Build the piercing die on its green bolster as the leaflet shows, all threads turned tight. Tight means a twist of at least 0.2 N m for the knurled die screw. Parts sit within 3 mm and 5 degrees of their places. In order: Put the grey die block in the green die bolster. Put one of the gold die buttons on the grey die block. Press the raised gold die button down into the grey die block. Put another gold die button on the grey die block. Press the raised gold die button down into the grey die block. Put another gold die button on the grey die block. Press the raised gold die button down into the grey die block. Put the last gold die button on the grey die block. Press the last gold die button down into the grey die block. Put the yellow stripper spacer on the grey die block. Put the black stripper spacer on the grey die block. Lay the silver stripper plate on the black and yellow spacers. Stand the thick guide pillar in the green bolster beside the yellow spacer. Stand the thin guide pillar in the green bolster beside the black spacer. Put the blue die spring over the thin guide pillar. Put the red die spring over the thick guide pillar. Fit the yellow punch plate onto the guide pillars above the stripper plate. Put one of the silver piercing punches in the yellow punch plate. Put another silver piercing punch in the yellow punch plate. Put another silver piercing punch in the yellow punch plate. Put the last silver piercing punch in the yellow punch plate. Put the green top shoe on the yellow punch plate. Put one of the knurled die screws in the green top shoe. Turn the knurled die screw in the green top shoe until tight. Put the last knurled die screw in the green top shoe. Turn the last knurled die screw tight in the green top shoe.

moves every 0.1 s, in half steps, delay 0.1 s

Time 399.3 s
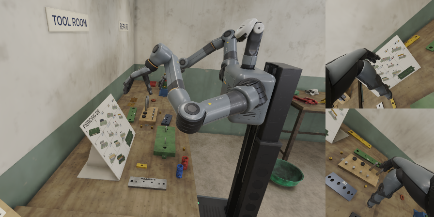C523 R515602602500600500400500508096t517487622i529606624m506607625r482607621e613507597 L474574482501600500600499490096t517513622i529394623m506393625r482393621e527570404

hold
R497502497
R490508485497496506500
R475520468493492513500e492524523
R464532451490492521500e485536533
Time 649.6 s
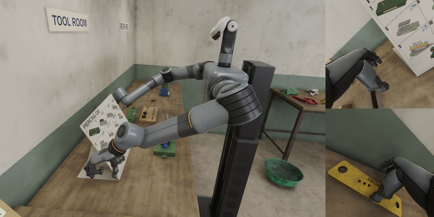C523 R407649557495600501405495532056t517497624i528596626m506543581r487540567e513573583 L451633398500600501600500495065t517494623i527413625m506413625r487460566e551542367

Ri501508498m500558528
hold
Rm500521501
Rm500507499
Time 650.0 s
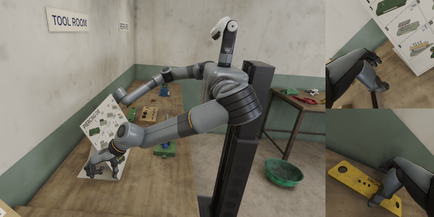C523 R407649557495600501405495532096t516488622i529606623m506600625r487540567e513573583 L451633398500600501600500495065t517494623i527413625m506413625r487460566e551542367

Ri500498501m500495500
Rt501498499i500499500m500491501
Ri499491503m500491501
Ri499491502m500491500
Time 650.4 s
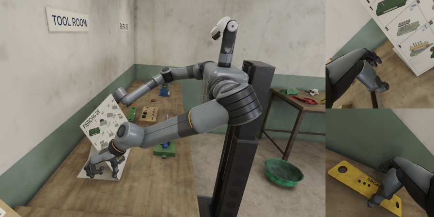C523 R407649557495600501405495532096t517487622i529605624m506600625r487540567e513573583 L451633398500600501600500495065t517494623i527413625m506413625r487460566e551542367

Rt500500501i499491502m500491500
Ri499491502m500491500
Ri499491501m500492500
Rt500499500i499491501m500493500
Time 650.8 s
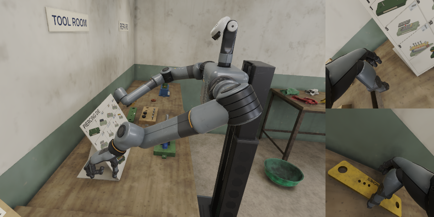C523 R407649557495600501405495532088t517486622i528593627m506589626r487540567e512573583 L451633398500600501600500495065t517494623i527413625m506413625r487460566e551542367

Ri499491501m500493500
Ri499491500m500494500
Ri499491500m500494500
Rm500494500
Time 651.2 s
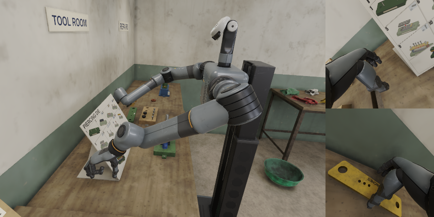C523 R407649557495600501405495532079t517485621i527581628m506581626r487540567e512573583 L451633398500600501600500495065t517494623i527413625m506413625r487460566e551542367

Ri499494500m500494500
Ri500495499m500494500
R500500500m500494499
Rm500494499
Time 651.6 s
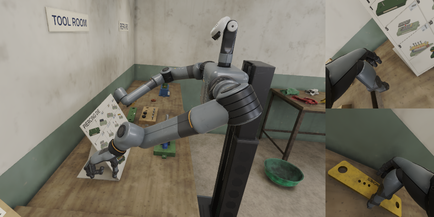C523 R407649557495600501405495532072t517485621i526573627m506574625r487540567e512573583 L451633398500600501600500495065t517494623i527413625m506413625r487460566e551542367

R500502500i500497499m500494499
R500504500i500497499
R500506500500502500500i500497499
R500506500i500497499
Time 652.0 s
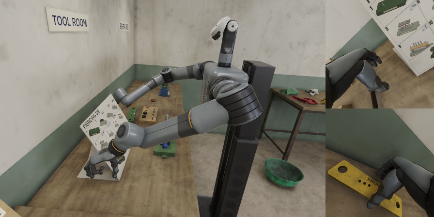C523 R407650557495600501405495532067t517485621i526570626m506567624r487540567e512574583 L451633398500600501600500495065t517494623i527413625m506413625r487460566e551542367

R501508501i500497499
R501512501
R501520501
R500526500
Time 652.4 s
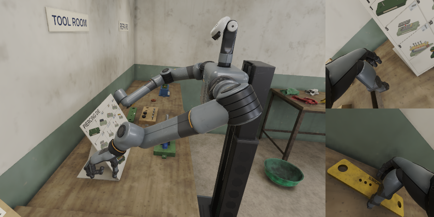C523 R407652558495600501406495533065t517485621i525567625m506567624r487540567e512575582 L451633398500600501600500495065t517494623i527413625m506413625r487460566e551542367

R500524500
R500516500
R500508500
Rt500501500
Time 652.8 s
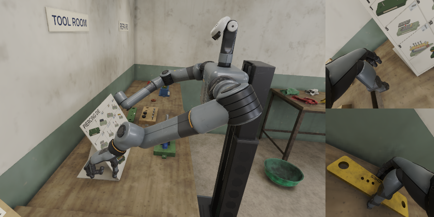C523 R407656558494600501406494533065t517485621i525566624m506567624r487540567e512577580 L451632398500600501600500495065t517494623i527413625m506413625r487460566e551542367

Rt500503501
Ri500501501
Rt500508502i500499500m500498500
R501510501t500513502i500496500m500496500
R501512501i499495500m500496500
Rt500511502m500495500
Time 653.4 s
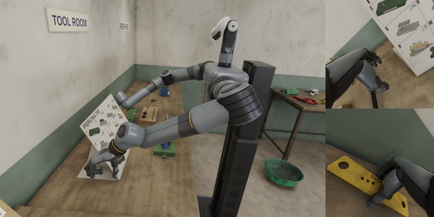C523 R407656558494600501406494533060t517489622i525566625m506565624r487540567e512578580 L451632398500600501600500495065t517494623i527413625m506413625r487460566e551542367

Rt500506501i499494499m500495500
Rt500504501i499493499m500501500
Rm500501500
Rt500512502i500497499m500496499r500500499
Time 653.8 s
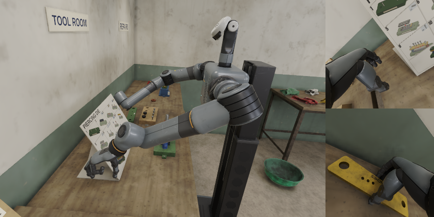C523 R407655557495600501406495532053t517492622i525561625m506562625r487540567e512577580 L452632398500600501600500495065t517494623i527413625m506413625r487460566e551542367

Rt501533502i499489496m500487495r500500497
Rt503551497i498481491m500480490
Rt504557494i498478489m500479488r500500497
Ri498478490m500479488r500500497
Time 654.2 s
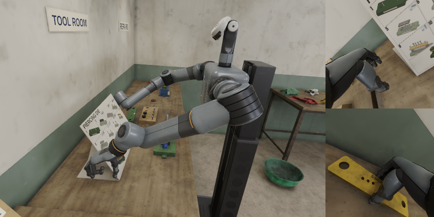C523 R407655557495600501406495533050t516494623i525560625m506560624r487540565e512577580 L452632398500600501600500495065t517494623i527413625m506413625r487460566e551542367

Rr500500497
Rr500500497
Rr500500497
hold
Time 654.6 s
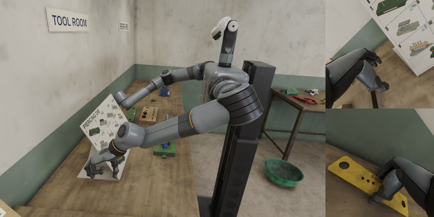C523 R407656557496600500406496533049t516494623i525560624m506560624r487540562e512577580 L452632398500600501600500495065t517494623i527413625m506413625r487460566e551542367

Rr500501497
hold
R500506503501500501500
R500496503r500501499
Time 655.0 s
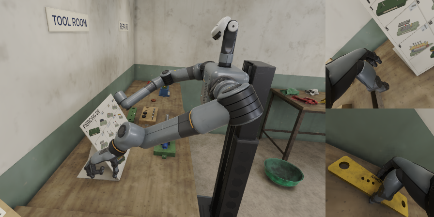C523 R407656557496600500406496533049t516494623i525560624m506560624r487541558e512577580 L452632398500600501600500495065t517494623i527413625m506413625r487460566e551542367

R504480507500500500500
R512462514499498499500e510470532
R527450526500492500500e521458553
R546444539501486501500e539454571
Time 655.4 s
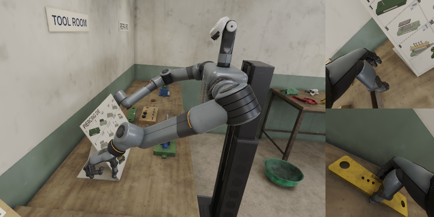C523 R408654559497600500405497532049t516495623i525561625m506561625r487542557e513575583 L451633398501600501600499495065t517494623i527413625m506413625r487460566e551542367

R565450554500482500500e551458580
R572460561499480499500e565458580
R575474564499478499500e572458572
R577484564499478499500e569458561
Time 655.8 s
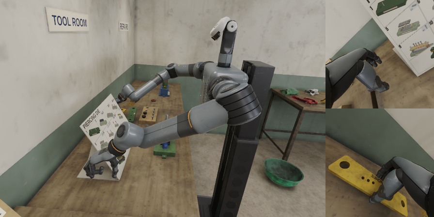C523 R418647568496600500403496522049t516496623i525561625m506561625r487542557e524567599 L451633398500600501600500495065t517494623i527413625m506413625r487460566e551542367

R577488564500478500500
R576488562500478500500
R567492554500482497500
R553492543500486497500
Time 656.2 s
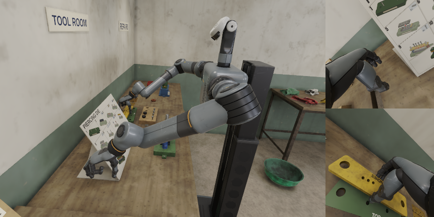C523 R434646582495600500400495506049t516496623i525561625m506561625r487542557e540560611 L451633399500600500600500495065t517494623i527413625m506413625r487460566e551542367

R530492524
hold
R503492497
hold
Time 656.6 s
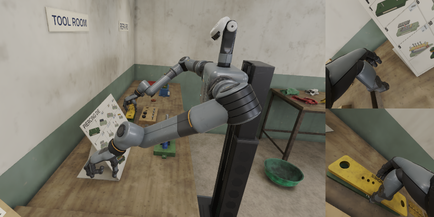C523 R443646590496600499400496498049t516496623i525561625m506561625r487542557e546557615 L451632399500600500600500495065t517494623i527413625m506413625r487460566e551542367

R503490497501498499500
R506484494501494499500
R507476487501490499500
R512464476501480499500
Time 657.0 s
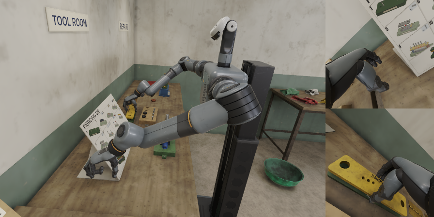C523 R443646589496600499400496496049t516496623i525561625m506561625r487542557e546556614 L451633399500600500600500495065t517494623i527413625m506413625r487460566e551542367

R516452463499470499500
R522446460501464499500t505553494m500477487r500501500
R523444459501462499500e501450496
R522444457501462499500e503448494
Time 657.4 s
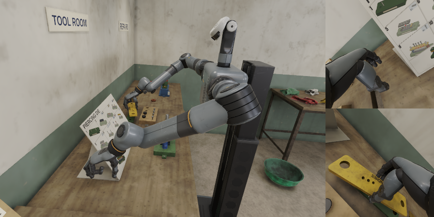C523 R446638583496600499403496476049t516496623i525561625m506561625r486542557e547550615 L451633399500600500600500495065t517494623i527413625m506413625r487460566e551542367

R522444457501462499500e503456494
R523446456501462499500e503464494
R522448457500462497500e504472496
R515460470500474497500e504486499
